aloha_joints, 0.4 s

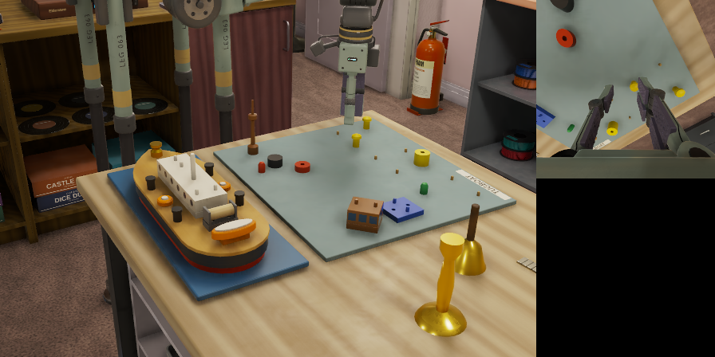R joints -81 97 82 119 80 93 96, 618 152 94, 0 0 -100, -72 69 0, 38. Torso joints 584. Base. Camera 1593 -656 587, -75 47 -46, 53 85 0
[-1.418, 1.697, 1.435, 2.070, 1.391, 1.627, 1.673, 0.32, 0.584, 0.000, 0.000, 0.000]

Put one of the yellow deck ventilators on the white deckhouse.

[-1.466, 1.659, 1.497, 2.069, 1.456, 1.592, 1.681, 0.32, 0.584, 0.000, 0.000, 0.000]
